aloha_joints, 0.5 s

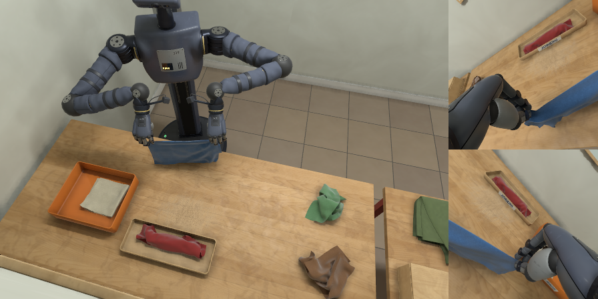R joints 76 39 -70 127 50 -104 83, 477 -118 202, -1 0 -100, 99 -12 -1, 0, tips 15 36 124, 21 50 126, 3 51 125, -12 47 121, -28 49 109. L joints 94 51 -91 123 59 -76 70, 508 151 203, 0 0 -100, -99 12 0, 0, tips 14 -38 124, 21 -49 125, 4 -49 126, -12 -47 121, -28 -49 109. Torso joints 676. Base. Camera 1196 131 1219, -53 5 -85, 11 99 -1
[1.645, 0.883, -1.580, 2.148, 1.038, -1.335, 1.217, 0.00, 0.014, -0.038, 0.124, 0.021, -0.049, 0.125, 0.004, -0.049, 0.126, -0.012, -0.047, 0.121, -0.028, -0.049, 0.109, 1.324, 0.676, -1.224, 2.220, 0.868, -1.818, 1.445, 0.00, 0.015, 0.036, 0.124, 0.021, 0.050, 0.126, 0.003, 0.051, 0.125, -0.012, 0.047, 0.121, -0.028, 0.049, 0.109, 0.676, 0.000, 0.000, 0.000]

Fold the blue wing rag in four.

[1.599, 0.877, -1.605, 2.140, 0.986, -1.308, 1.231, 0.00, 0.017, -0.053, 0.119, 0.020, -0.042, 0.122, 0.004, -0.045, 0.123, -0.012, -0.047, 0.121, -0.028, -0.049, 0.109, 1.274, 0.684, -1.249, 2.211, 0.814, -1.780, 1.443, 0.00, 0.017, 0.050, 0.119, 0.020, 0.041, 0.122, 0.004, 0.047, 0.123, -0.012, 0.047, 0.121, -0.028, 0.049, 0.109, 0.687, 0.000, 0.000, 0.001]
